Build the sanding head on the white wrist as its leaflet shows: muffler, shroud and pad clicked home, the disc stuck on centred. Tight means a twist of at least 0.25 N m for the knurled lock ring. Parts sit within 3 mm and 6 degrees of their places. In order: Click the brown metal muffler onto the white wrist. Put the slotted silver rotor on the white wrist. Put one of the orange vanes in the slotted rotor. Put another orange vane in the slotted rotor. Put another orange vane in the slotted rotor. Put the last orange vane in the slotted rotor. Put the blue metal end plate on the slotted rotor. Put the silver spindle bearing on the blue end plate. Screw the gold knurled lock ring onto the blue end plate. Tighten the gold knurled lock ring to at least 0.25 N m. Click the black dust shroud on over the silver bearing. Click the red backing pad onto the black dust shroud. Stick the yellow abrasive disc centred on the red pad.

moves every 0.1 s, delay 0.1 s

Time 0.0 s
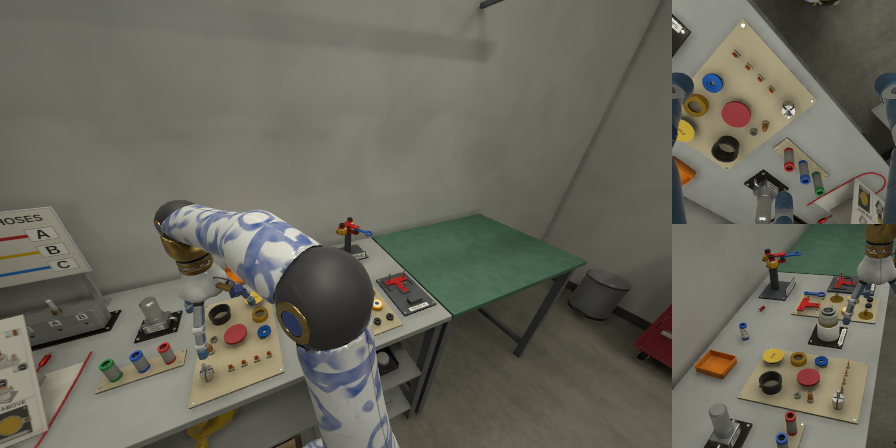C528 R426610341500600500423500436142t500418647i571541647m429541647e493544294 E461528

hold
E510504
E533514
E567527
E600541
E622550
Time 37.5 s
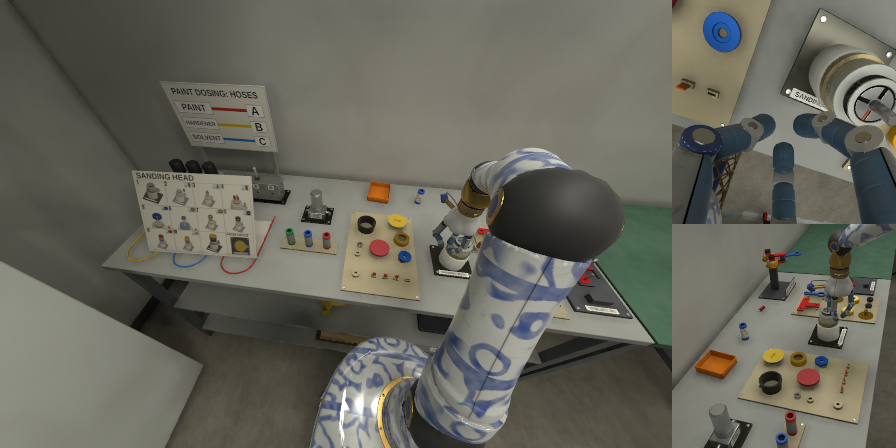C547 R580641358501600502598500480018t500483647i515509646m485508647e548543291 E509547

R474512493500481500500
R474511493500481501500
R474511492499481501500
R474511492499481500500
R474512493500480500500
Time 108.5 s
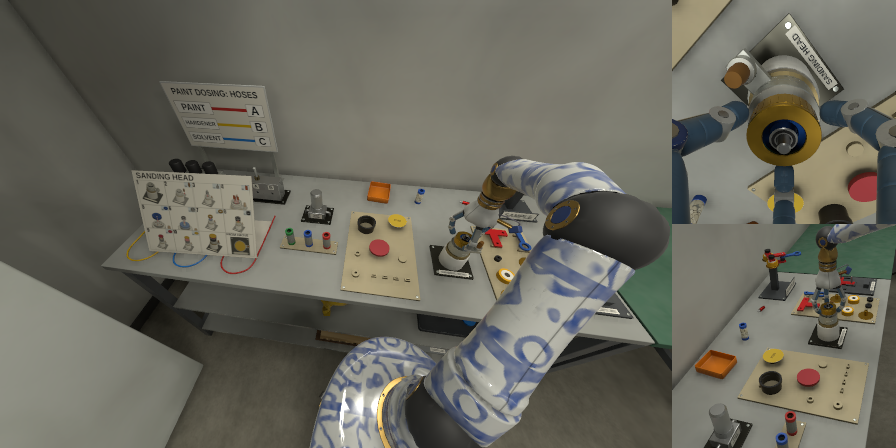C547 R600644368500600499405499470063t500461646i534520646m466520647e575554295 E509547

R500500500500467500500t500505499i493496498m507496498
R499500500500491500500t500510497i487492496m514493495
R499500500500521500500t500516495i479488492m521488492
R500500500500544500500i481489493m519489493
R500499500500555500500
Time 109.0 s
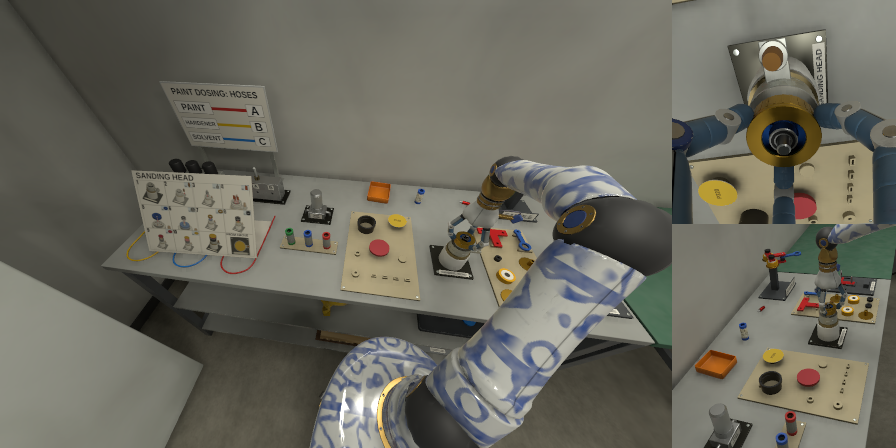C547 R599644368500600499417500444052t500466646i530517646m471517646e576555295 E509547

R500499500500558500500
R500499500500558499500
R500499500500556499500
R500499500500557500500
R500499500500557500500
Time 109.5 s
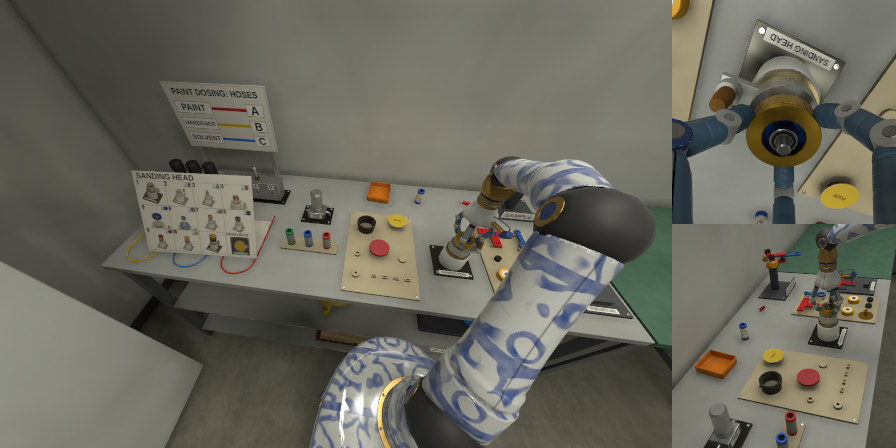C547 R600644368500600499406500533052t500466646i530517646m471516646e571553297 E509547

R500499500500557499500
R499499500500557499500
R499499500500556499500
R499499500500556500500
R499499500500557500500
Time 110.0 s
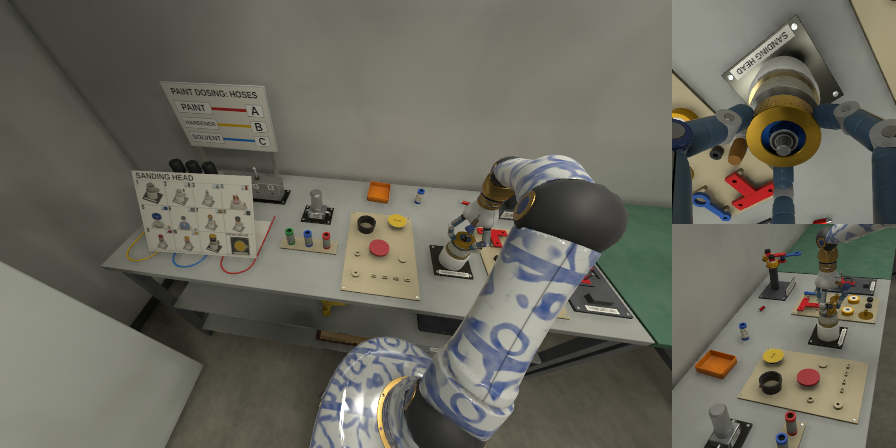C547 R599644368500600499481501598052t500466646i530517646m471516646e565553300 E509547

R500499500500557499500
R499499500500557499500
R499499500500557499500
R499499500500557500500
R499499500500556500500
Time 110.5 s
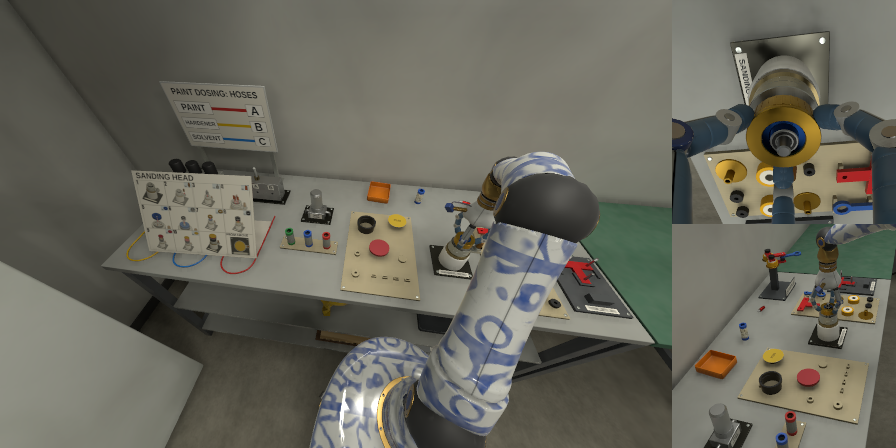C547 R599644368500600499582500557052t500466646i529517646m470516646e559553304 E509547

R500499500500556499500
R500499500500557499500
R499499500500557499500
R499499501500557500500e493502505
R500499501500557500500
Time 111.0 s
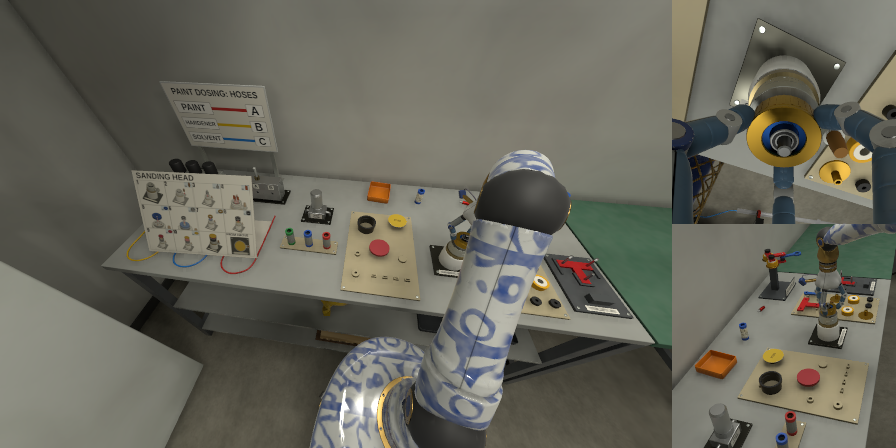C547 R599645368500600500594500467052t500466646i529517646m471517646e555554306 E509547

R500499500500557499500t500511497i486491495m514491495
R500499500500557499500t500504499i495497499m505497499
R500499500500553500500t500499500i501500500m500501500
R500499500500533500500t500499500i501501500m499500500
Rt500498500i501501500m498500500
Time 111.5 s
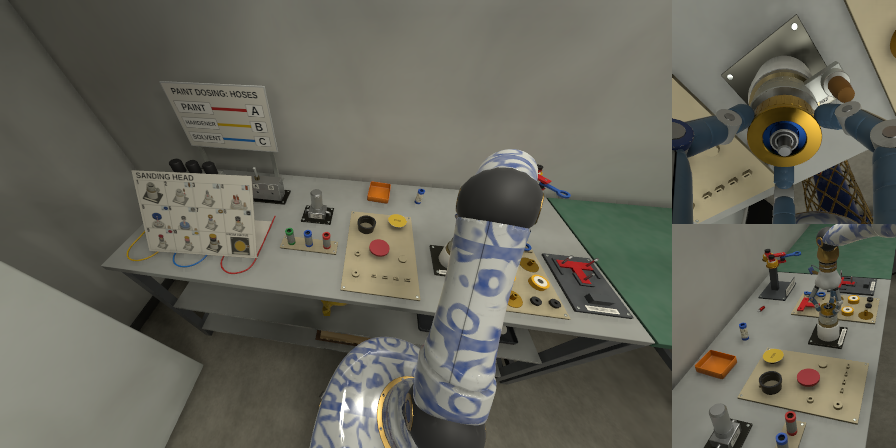C547 R599644368500600500515500401055t500465646i531518646m470518647e550555310 E509547

R500499500500502500500t500498500i501501500m498500500
Rt500497500i501501500m498501500
R500500500t500498500
Rm498501500
Rt500499500i501501500
Rm499501500
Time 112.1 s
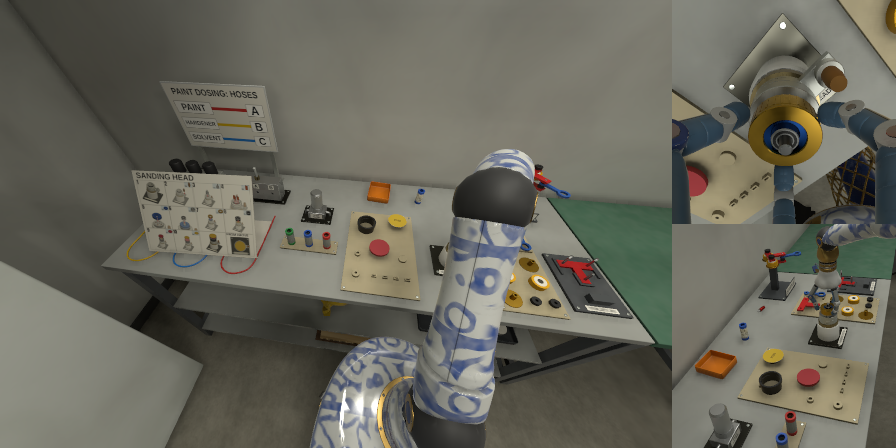C547 R599644368500600500510500400061t500461646i533520646m466519647e550555310 E509547

R500501499i502501500
Rt500499500
R500500500
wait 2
R500500500500477500500
R500500500500454500500
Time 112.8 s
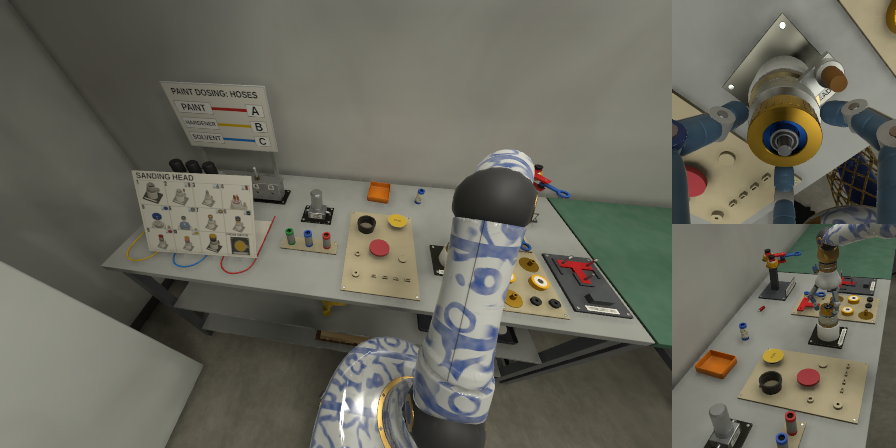C547 R599645368500600500510500400063t500460646i535520646m466520647e550555310 E509547

R500500500500444500500
R500499500500443500500m499500500
R500499500500444500500
R500500500500443501500
R500500500499443501500
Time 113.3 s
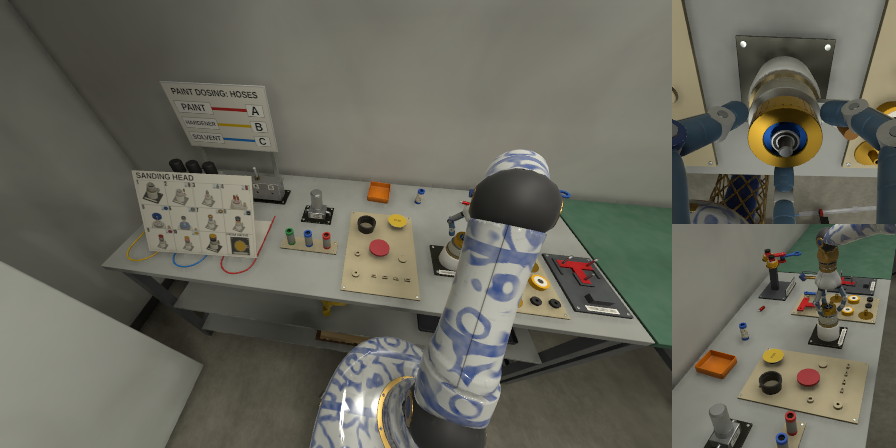C547 R599645368500600500591500459064t500460646i535520646m465520647e556553306 E509547

R500500500500443501500
R500500500500443501500
R500500499500443500500
R500499500500443500500
R500499500500444501500
